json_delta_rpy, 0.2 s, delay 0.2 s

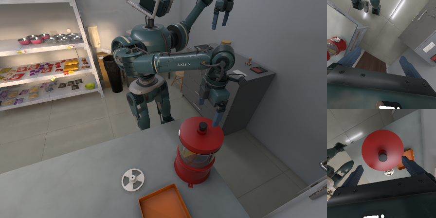R 595 -234 395, 0 0 -100, 84 -54 0, 110. L 317 270 567, 0 0 -100, 0 100 0, 110. Base. Camera 763 -653 775, -52 54 -66, 72 70 1

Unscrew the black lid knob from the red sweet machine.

{"right": {"position": {"x": -0.7, "y": -2.2, "z": -28.0}, "rotation": {"roll": -0.1, "pitch": 0.0, "yaw": -0.3}}}
